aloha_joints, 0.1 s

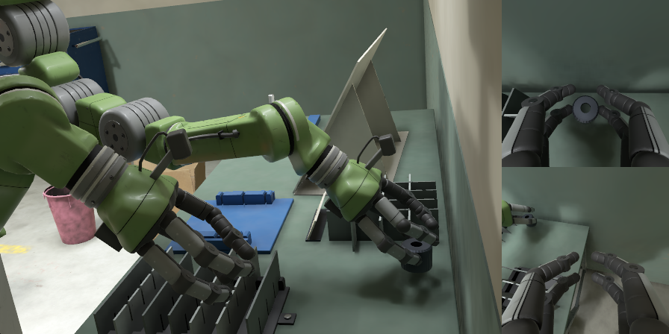R joints 23 -20 85 63 59 -108 96, 599 -305 166, 69 16 -71, 23 -97 0, 17, tips 18 -16 146, 18 17 146, -18 17 146, -18 -17 146. L joints -23 30 38 32 -2 -67 135, 785 -28 65, 74 -1 -67, -1 -100 0, 30, tips 18 23 147, 18 -23 147, -18 -27 148, -18 28 148. Torso joints 640. Base. Camera 798 -843 469, -27 91 -32, 96 25 -12
[-0.406, 0.528, 0.672, 0.563, -0.028, -1.163, 2.358, 0.24, 0.018, 0.023, 0.147, 0.018, -0.023, 0.147, -0.018, -0.027, 0.148, -0.018, 0.028, 0.148, 0.404, -0.354, 1.484, 1.096, 1.032, -1.878, 1.677, 0.14, 0.018, -0.016, 0.146, 0.018, 0.017, 0.146, -0.018, 0.017, 0.146, -0.018, -0.017, 0.146, 0.640, 0.000, 0.000, 0.000]

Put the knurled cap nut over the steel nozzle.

[-0.424, 0.488, 0.781, 0.600, 0.003, -1.306, 2.415, 0.26, 0.018, 0.024, 0.147, 0.018, -0.024, 0.147, -0.018, -0.021, 0.147, -0.018, 0.022, 0.147, 0.404, -0.355, 1.484, 1.097, 1.033, -1.878, 1.677, 0.14, 0.018, -0.017, 0.146, 0.018, 0.017, 0.146, -0.018, 0.017, 0.146, -0.018, -0.017, 0.146, 0.640, 0.000, 0.000, 0.000]
